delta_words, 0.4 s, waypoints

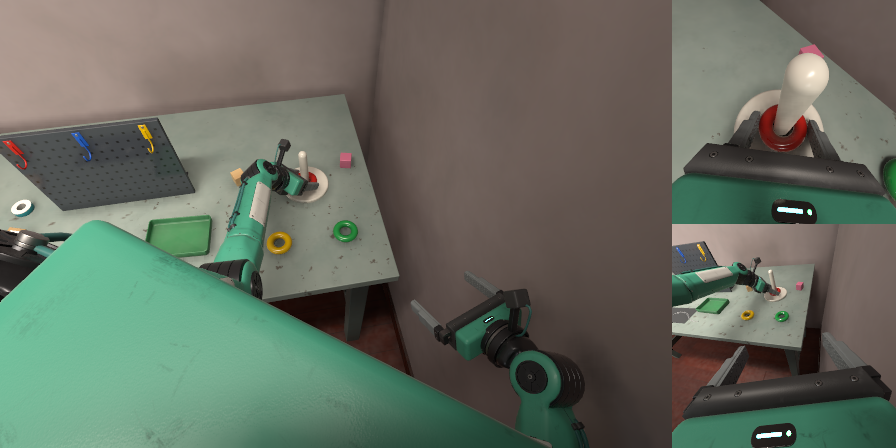R 197 619 258, -41 46 78, 88 -1 47, 110. L -93 833 709, 47 68 55, 76 -1 -64, 69. Camera 866, 0 84 55, 100 0 0

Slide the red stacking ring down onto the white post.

R away 1 L down 2 tipaway 0 open 27
